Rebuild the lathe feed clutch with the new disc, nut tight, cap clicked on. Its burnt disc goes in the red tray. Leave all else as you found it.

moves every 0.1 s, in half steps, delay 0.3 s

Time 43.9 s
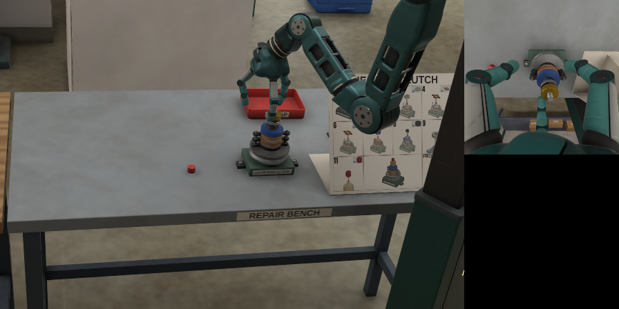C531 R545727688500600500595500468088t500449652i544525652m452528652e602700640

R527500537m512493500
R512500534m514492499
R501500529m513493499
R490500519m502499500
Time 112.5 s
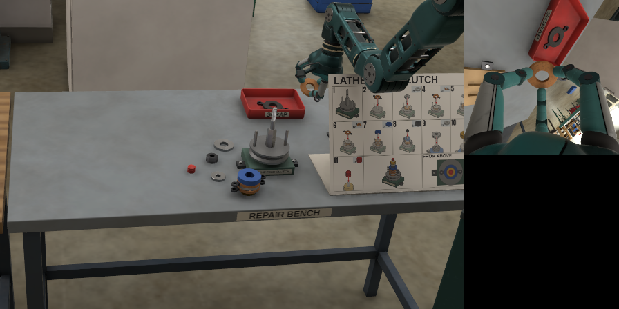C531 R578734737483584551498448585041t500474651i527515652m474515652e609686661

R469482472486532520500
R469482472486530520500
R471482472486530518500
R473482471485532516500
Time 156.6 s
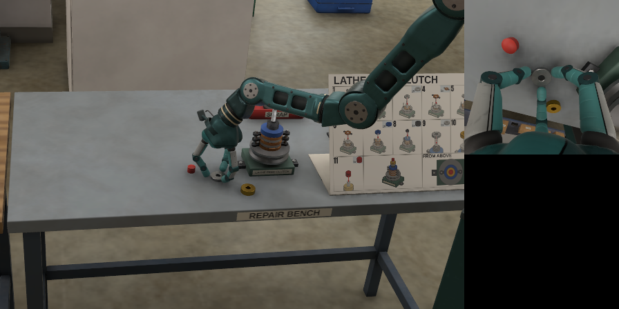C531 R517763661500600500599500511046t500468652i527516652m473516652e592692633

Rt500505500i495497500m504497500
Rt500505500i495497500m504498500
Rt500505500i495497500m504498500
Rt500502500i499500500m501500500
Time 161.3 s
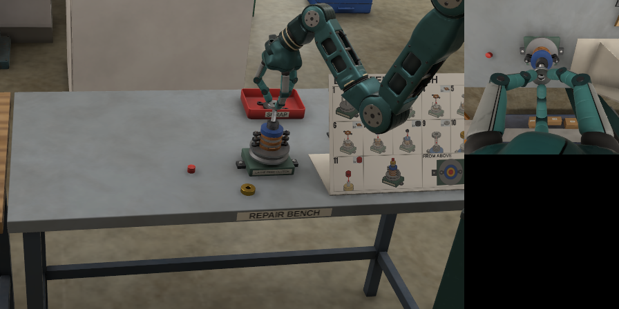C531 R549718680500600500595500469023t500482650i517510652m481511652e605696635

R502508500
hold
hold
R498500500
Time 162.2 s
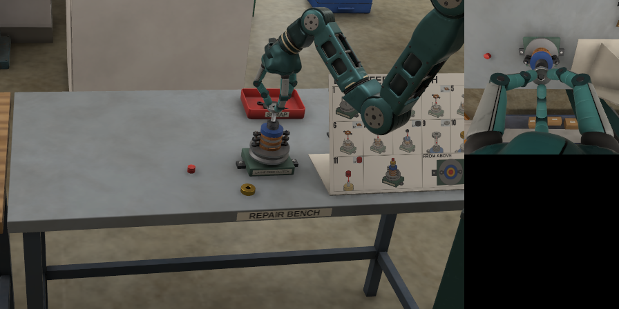C531 R549721681500600500595500469023t500482650i517510652m481511652e606697634

R500528500
R500526500
R500524500
R500516500
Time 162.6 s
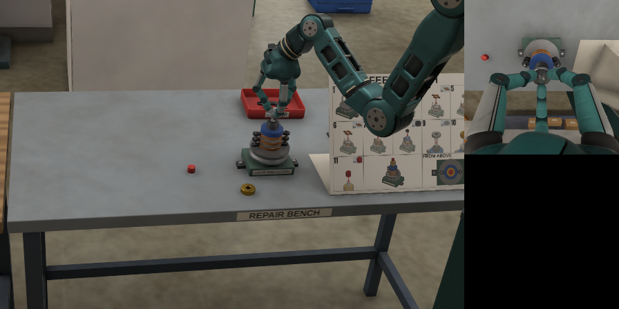C531 R549726681500600500595500469023t500482650i517510652m481511652e607697633

hold
hold
R498500500
hold
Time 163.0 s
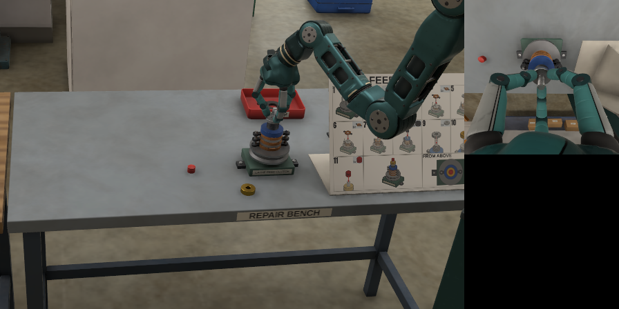C531 R549729680500600500595501469023t500482650i517510652m481511652e608698632

hold
hold
R500500500
hold
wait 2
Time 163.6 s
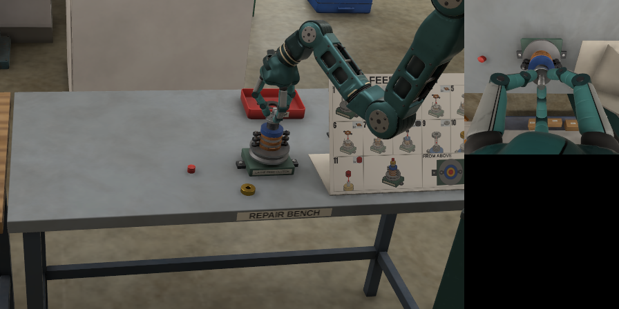C531 R549729680500600500595500469023t500482650i517510652m481511652e608698632

Rt500519489i471483479m529483480
Rt500511494i480489487m520488487
Rt500497500i498499497m504498497
Rt500487502i509505500m492504500
Rt500486503i511506501m491505501
Ri511506502m490506502
Ri505503501m495503501
Rt500499500m499501501
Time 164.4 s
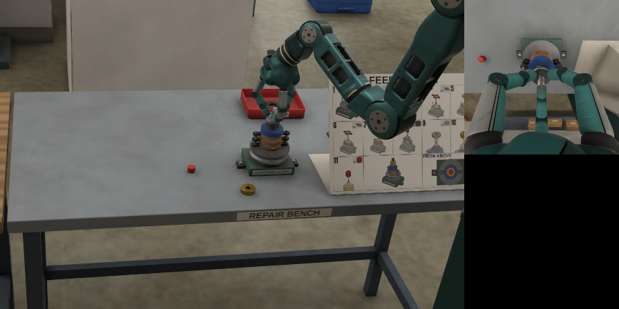C531 R549729680500600500595500469032t500474651i520512651m479512651e608698632

R500496500t500497499i503502500m498501500
R500482500t500497500m498501500
R500466500t500498500
R500452498
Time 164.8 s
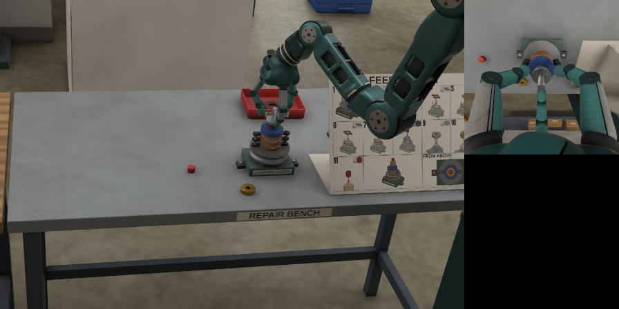C531 R549729681500600500595500469047t500468653i527516652m472516653e608698632

R499448494
R494460485500498498500
R486476468500494498500
R477490444500488500500
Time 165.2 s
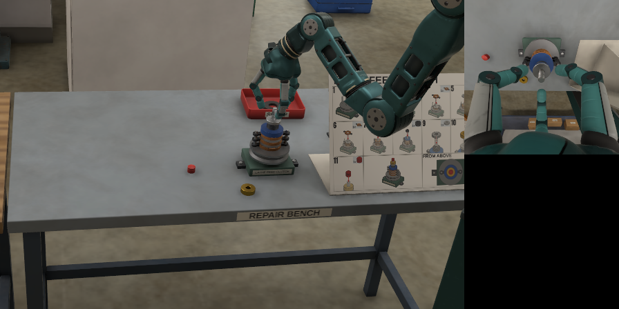C531 R549721680499600500595501469053t500465653i530518652m470517653e606697634

R468498425500484500500
R463502412500480500500
R460506409500480500500
R464520418498480500500
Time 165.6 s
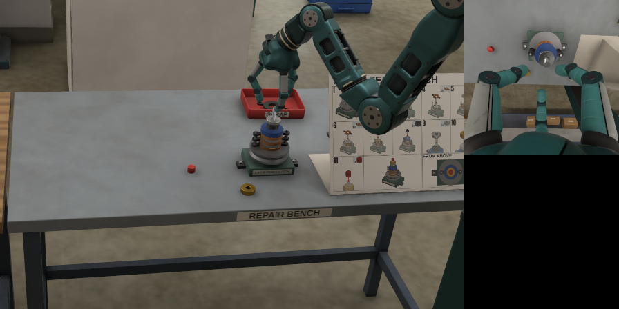C531 R546716672500600500597500474053t500465653i530518652m470517653e604697632

R472538433498482500500
R480560451498484500500
R486578468498486500500
R494592485498490500500
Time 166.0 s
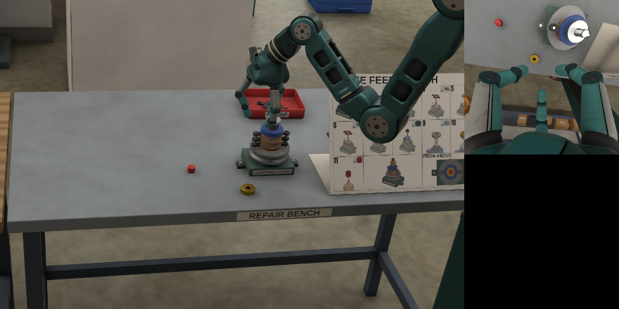C531 R538719654500600500599500488053t500465653i530518652m470517653e605698625

R499598494500492502500
R500598500500492502500
R500590500500492502500
R500570500
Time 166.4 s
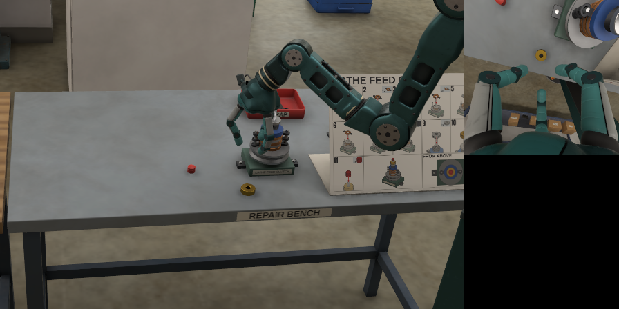C531 R536736648501600500600499497053t500465653i530518652m470517653e611700622

R500548500500496502500
R500522502
hold
hold
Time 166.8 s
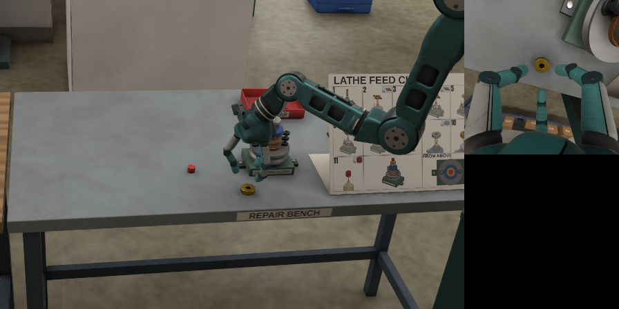C531 R536753648500600500600500502053t500465653i530518652m470517653e613700621

hold
R500512500t500502500i498499500m501499500
R502524500t500505499i495497499m506497499
R502530500t500501500i499499500m501499500
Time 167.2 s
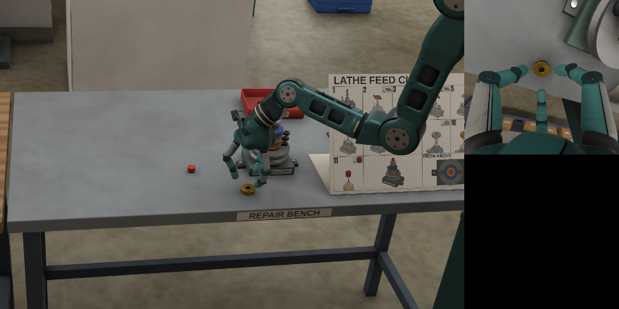C531 R536755648500600500600500503053t500465653i530518652m470517653e613700621

R500530500
R500528500
R500524500
R500514500
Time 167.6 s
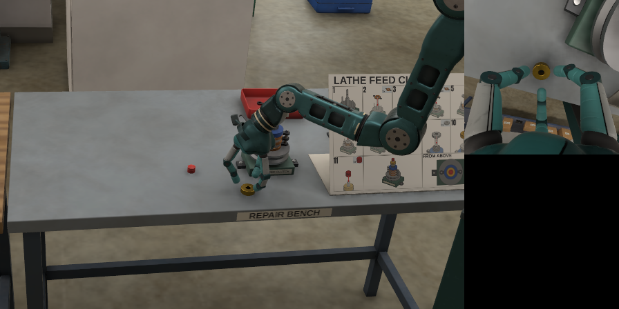C531 R536759648500600500600500503047t500468652i528516652m473516652e613700620

hold
hold
Rt500503500i498499500m502499500
Rt500505500i496498500m504497500
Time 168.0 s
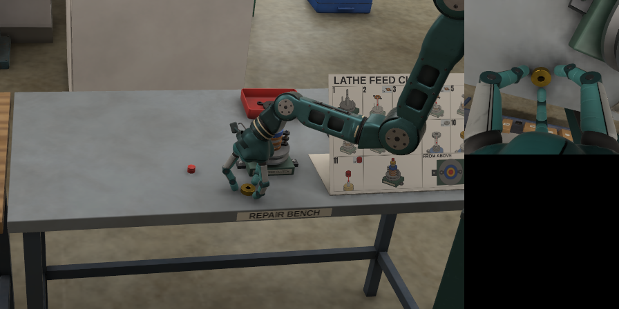C531 R536763648500600500600500503049t500467652i529517652m472516652e613700621

Rt500505500
Rt500505500i496498500m504497500
Rt500505500i496498500m504497500
Rt500505500i496498500m504497500
Rt500501500i496498500m504497500
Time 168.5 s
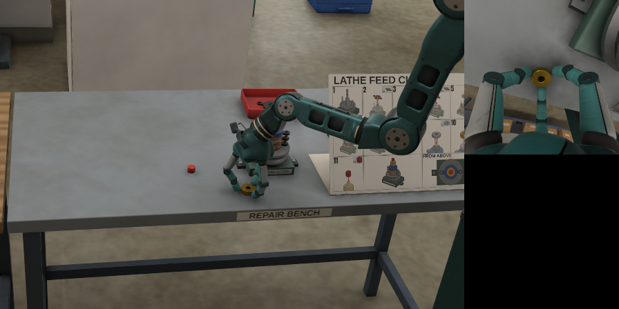C531 R536763648500600500600500503039t500473652i525514652m476514652e613700620

Rt500499500i496498500m502499500
Rt500505498i495497498m506497497
Rt500515494i485491492m517490491
Rt500519492i479488488m522487488
Rm521488489
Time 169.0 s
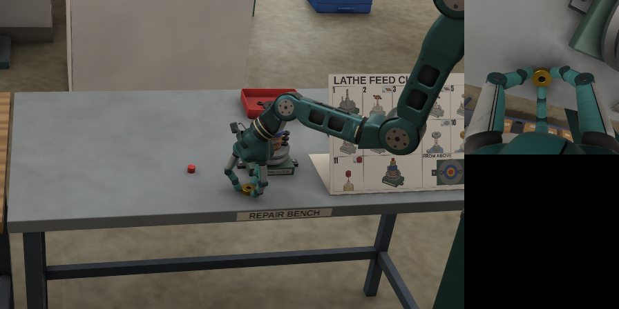C531 R536763648500600500600500503032t500475653i521512653m479512653e613700620

Rt500516493
Ri481489490
R500500500
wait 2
R500496500
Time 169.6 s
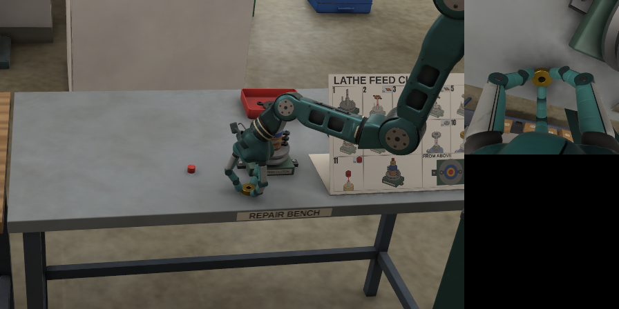C531 R536764648500600500600500503029t500477652i520512652m481511652e613700620

R500490500
R500484500
R500474500500498500500
R500448500500496500500
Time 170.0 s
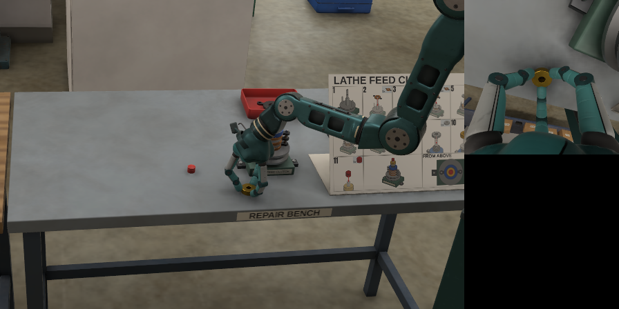C531 R536763648500600500600500503029t500477652i520512652m481511652e613700620

R500424500500494500500t500519491i478488488m523488487
R500404500500492498500t500521489i475486485m526486484
R500394500500490498500t500523488i473485483m528485482
R499388502500490500500i473485483m528485482
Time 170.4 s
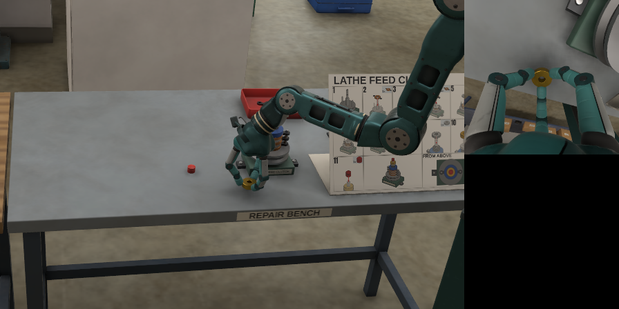C531 R536755648499600500600501505029t500477652i520512652m481511652e613700621

R501392506500490498500i473485483m528485482
R507402519500486498500i473485483m528485482
R515418536500482498500
R524442560498478499500i473485483m528485482
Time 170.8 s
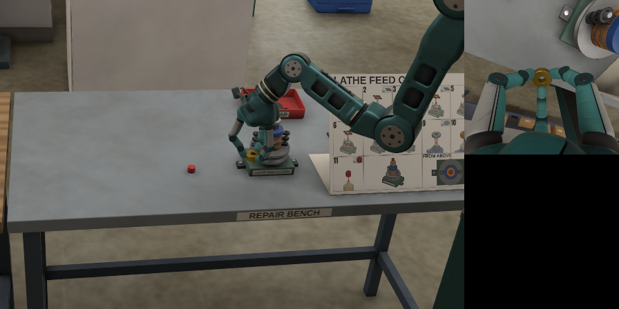C531 R536733648499600501599501512028t500478652i520512651m481511652e608699623

R533464579500474498500i473485483m528485482
R540482593500472498500i473485483m528485482
R541494597500472500500i473485483m528485482
R537500586500476500500i473485483m528485482
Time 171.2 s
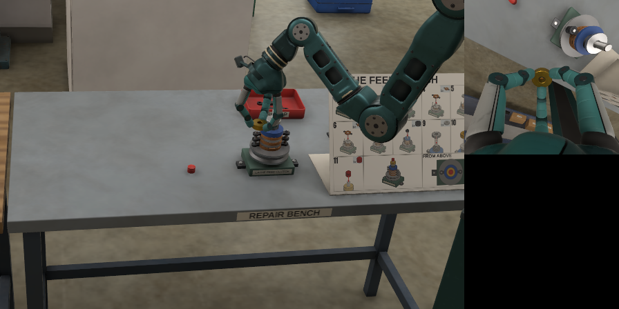C531 R539719655500600500597500523028t500478652i520512651m481511652e603697629

R528502567500480500500i473486483m528485482
R518510541500488500500i473486483m528486482
R508516519500494500500i473486483m529486482
R503514505i473486483m529486482
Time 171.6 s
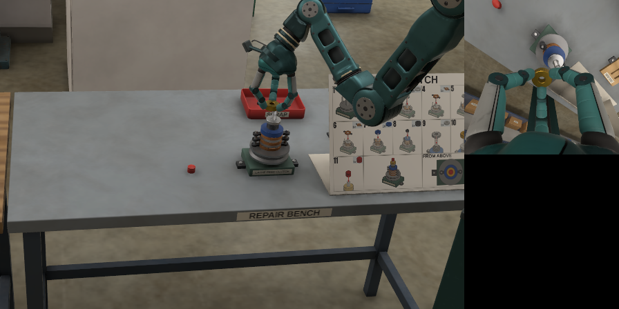C531 R547717676500600500590500543028t500478652i520512651m481511652e601693642

Ri473486483m529486482
Ri473486483m529486482
Ri473486483m529486482
Ri473486483m529486482
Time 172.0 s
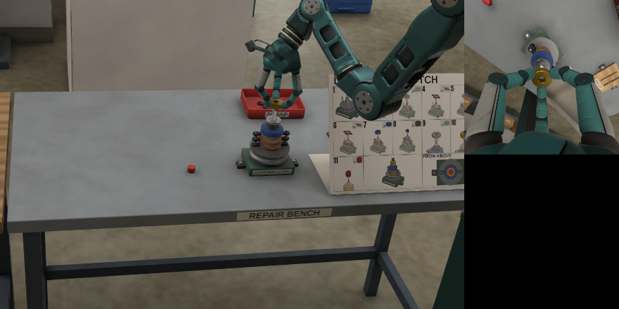C531 R549719680500600500588501547028t500478652i520512651m481511652e602693643

R500500498i473486483m529486482
R498502499i473486483m529486482
R498506500i473486484m529486483
R500508500i473486484m529486483
R502510500i472486483m529486482
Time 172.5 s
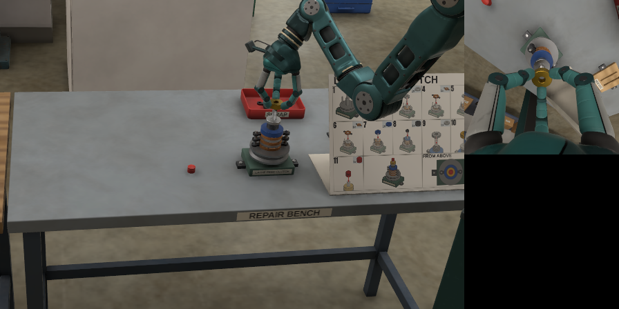C531 R549720680500600500588500547028t500478652i520512651m481511652e602693643

R500508500i472486483m529486482
R500504500i472486483m529486482
Ri472486484m529486483
Ri472486484m529487483
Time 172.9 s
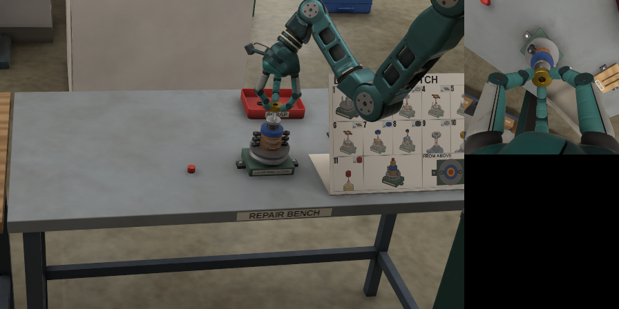C531 R549722680500600500589500547028t500478652i520512651m481511652e602693642

Ri472487484m529487483
R500502500i472487483m529487482
R500510500i472487483m529487482
R500520500i472487484m529487483
R500524500i472487484m529487483
R502522500i472487484m529487483
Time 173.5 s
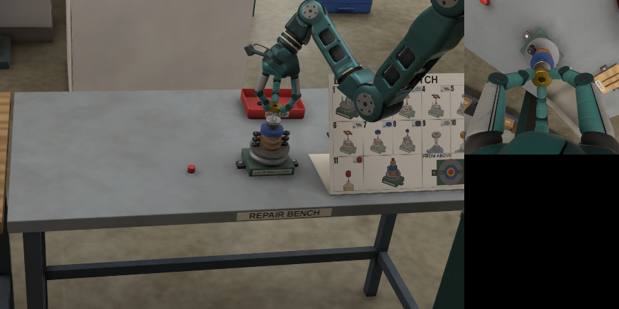C531 R549722680500600500588500547028t500478652i520512651m481511652e602693642

R500514500t500523488i472487484m529487483
Ri472487484m529487483
R500502500i472487483m529487482
Ri472487483m529487482
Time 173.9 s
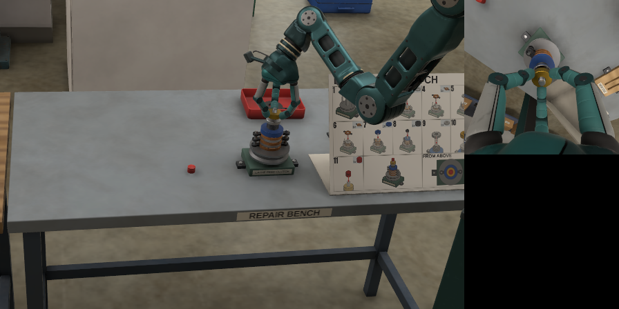C531 R549727680500600500588500547028t500478652i520512651m481511652e604694641

R500502500500506498500i472487483m529487482
R500502500500538498500i472487484m529487483
R500502500500572500500i472487484m529487483
R500502500502590500500i472487484m530487483
R500502500502594500500i472487484m530488483
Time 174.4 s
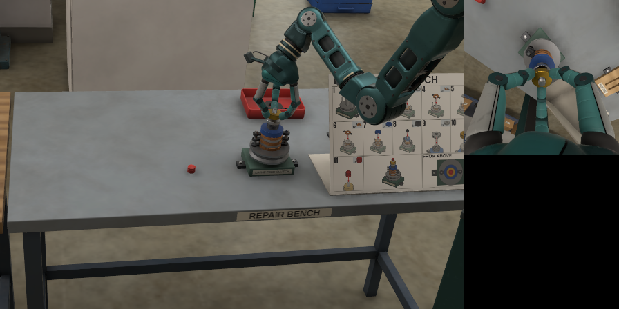C531 R549727680500600500590500543028t500478652i520512651m481511652e604695640

R500502500500594500500i472487484m530488483
R500502500500588500500t500518492i478490489m523490488
R500502500500556500500t500506498i492496497m508497497
R500502500502522500500t500499500i501500500m499500500
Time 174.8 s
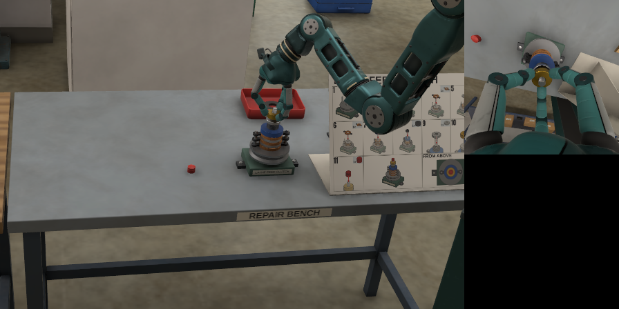C531 R549727680500600500598500481028t500478652i520512651m481511652e607697633

Rt500499500
Rt500499500i501501500m499501500
Rt500498500i502501500m499501500
Rt500494500i505503500m495503500
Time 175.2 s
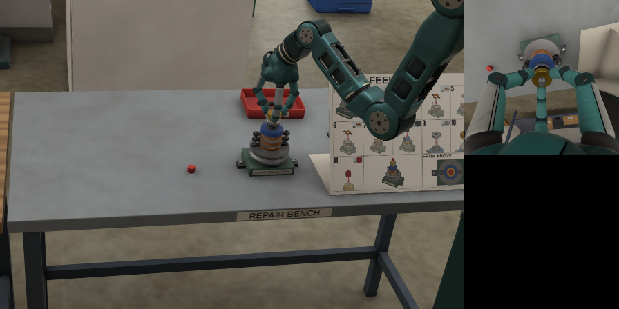C531 R549727680500600500586500449032t500476652i521512652m479512652e608698631

Rt500494500i505503500m494503500
Ri503502500
Rm498501500
R500500500500494500500t500497500i502501500m498501500
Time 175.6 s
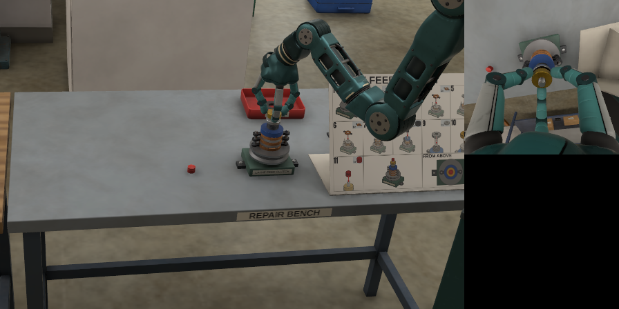C531 R549727680500600500586500450040t500472652i525514652m476514652e608698631

R500500500500466500500t500492500i507504500m493504500
R500500500498436500500t500487500i512507500m489507500
R500500500498420500500t500486500i513508500m487507500
R500500500500422500500t500499500i501501500m499501500
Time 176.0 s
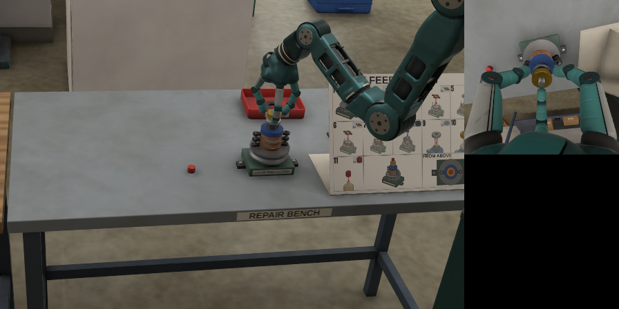C531 R549727680500600500588500453048t500468652i528516652m472516652e608698631

R500498500500450502500t500498500i502501500m498501500
R499498502500480502500t500494500i505503500m495503500
R500500500t500492500i507504500m493504500
hold
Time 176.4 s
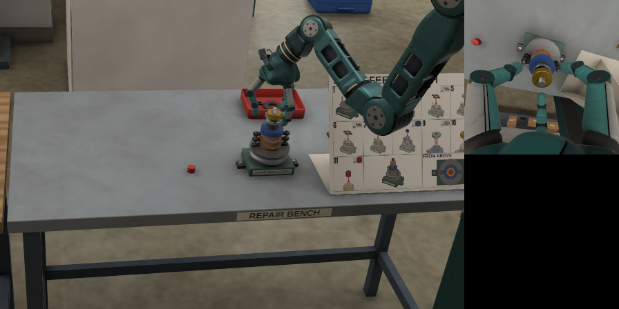C531 R549727680501600500600499500072t500455652i539522652m461522652e607697635

hold
R499500502
R490500519
R479500534
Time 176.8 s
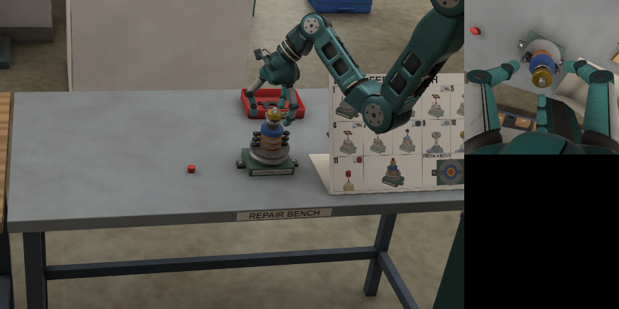C531 R549727680500600500600500509084t500450652i543525652m457525653e606696636

R472500539
R473500535
R470500519
R461498507m505497500
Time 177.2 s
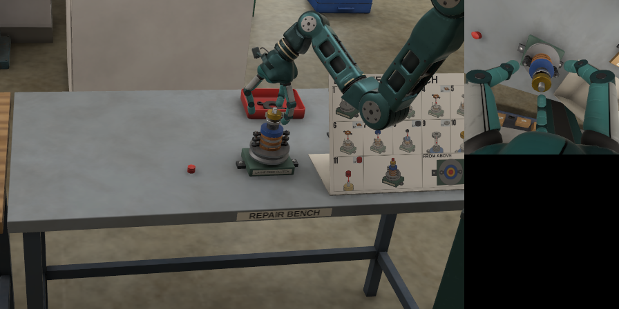C531 R546727684500600500600500508085t500449652i544525652m456525653e603694640

R456498504m510494500
R459500510m514492500
R471500517m515491500
R484500520500500500500m513493499
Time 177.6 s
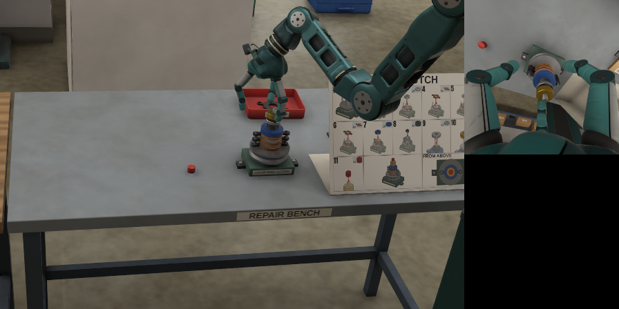C531 R541727687500600500600500509092t500449652i544525652m446531652e600692643

R500500518m501499500
R512500518m496502500
R523498517
R532500515m496502500
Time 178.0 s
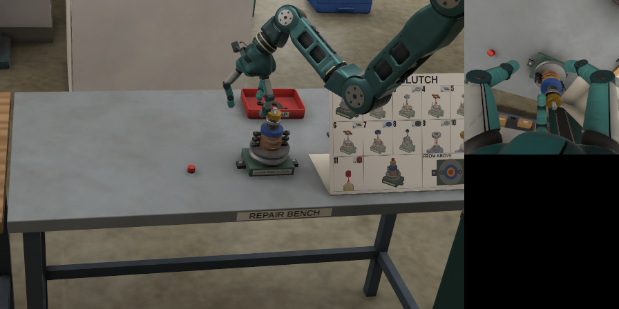C531 R535727690500600500600500508081t500449652i544525652m461522652e595690646

R542502511m494504501
R549504507m491505501
R549506497m487507501
R544506488m485509501
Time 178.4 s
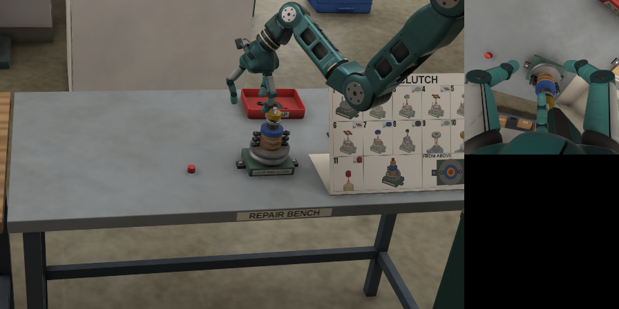C531 R538727694499600500600500508079t500449652i544525652m464521651e598690647

R528504481m485509501
R513502478
R499500480m502499500
R489502480m505497500
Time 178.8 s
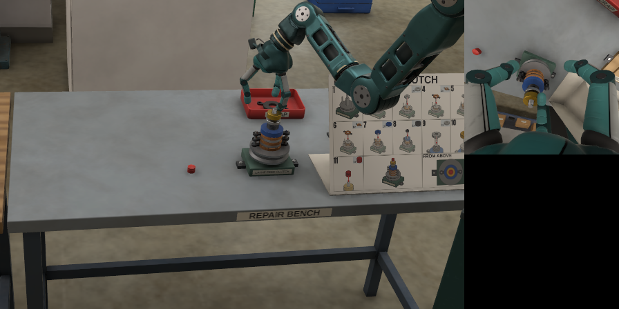C531 R548727694500600500600500508086t500449652i544525652m455526652e602692645

R479500482m506497500
R470500485
R458500487m505497500
R451500493m508495500
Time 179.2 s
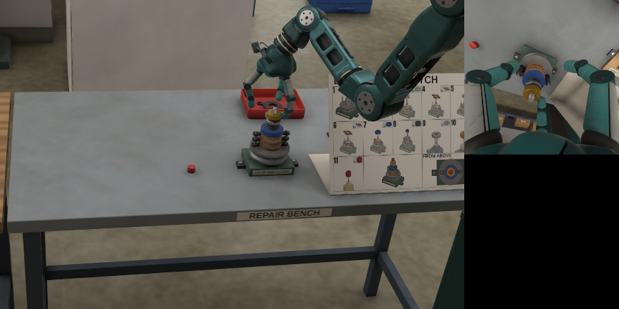C531 R547727690500600500600500508088t500449652i544525652m452527652e602693643

R451498501m512493500
R459500510m514492500
R472500519m514492499
R486500520
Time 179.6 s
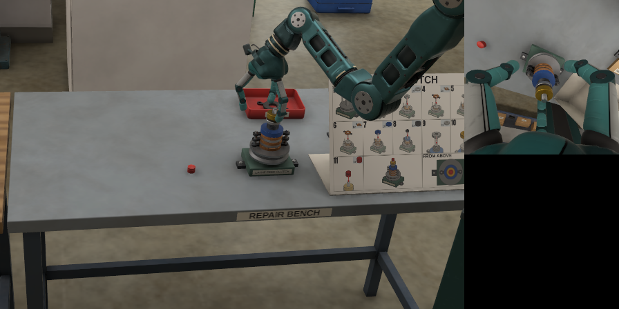C531 R540727687501600500600499509092t500449652i544525652m447531652e598692643

R501498520m499501500
R512498518m495503501
R523500517
R530502515
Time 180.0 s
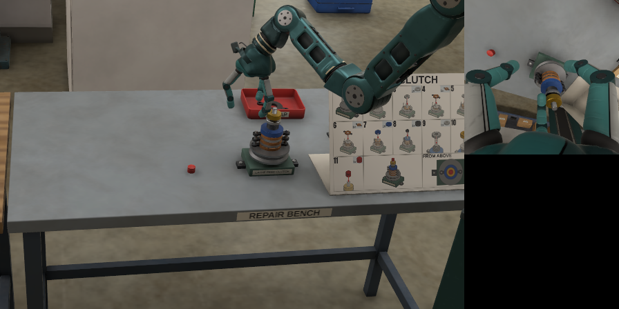C531 R535728690500600500600500508081t500449652i544525652m461522652e595690646

R542504513m494503500
R551504509m491505501
R551506498m488507501
R544506488m486508501
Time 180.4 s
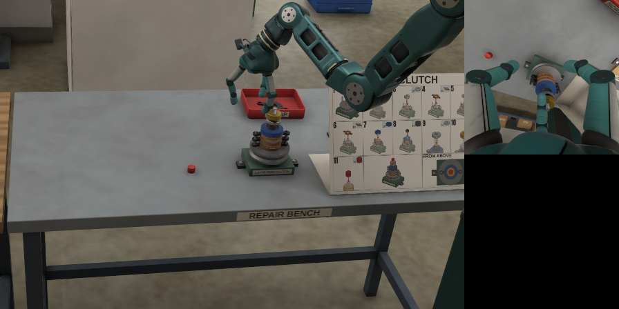C531 R538727694500600500600500508079t500449652i544525652m464521652e598690647

R528504479m486508501
R513502478
R499502480m501499500
R490502482m505497500
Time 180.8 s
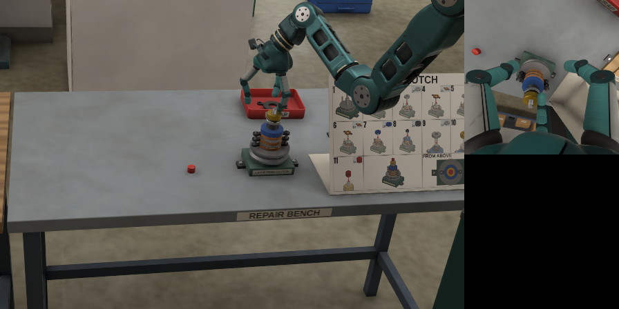C531 R548727694500600500600500508086t500449652i544525652m455526653e602692645

R478500485
R472500484
R474498487m505497499
Rm508495499
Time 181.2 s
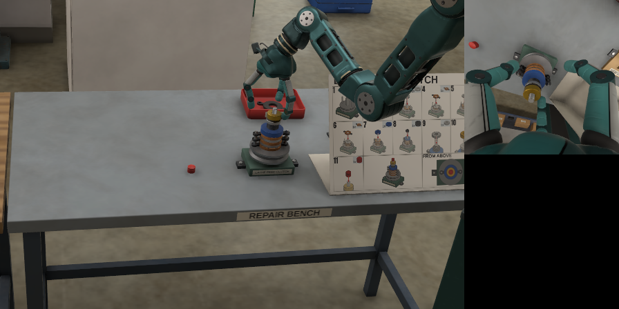C531 R547728690500600500600500508087t500449652i544525652m452527653e603693643

Rm510494499
Rm511494499
Rm512493499
R493498506m514492499
